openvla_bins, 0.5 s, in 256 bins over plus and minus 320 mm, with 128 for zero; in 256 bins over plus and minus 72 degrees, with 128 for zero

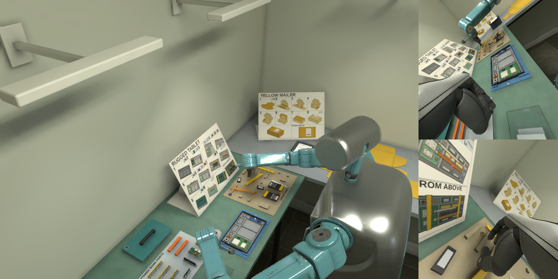R 227 179 1752, 6 74 67, 33 -65 69, 10, tips 17 29 107, 18 65 108, 6 44 74. L 26 446 1282, 2 84 54, -13 54 -83, 0, tips 21 -44 80, 18 -48 125, 6 -43 74. Base. Camera 1145, -2 -84 -55

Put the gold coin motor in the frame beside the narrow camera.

134 122 144 128 144 137 26 128 128 128 128 128 128 128 128 128 128 128 128 128 128 128 0 128 128 128 128 128 128 128 128 128 128 128 128
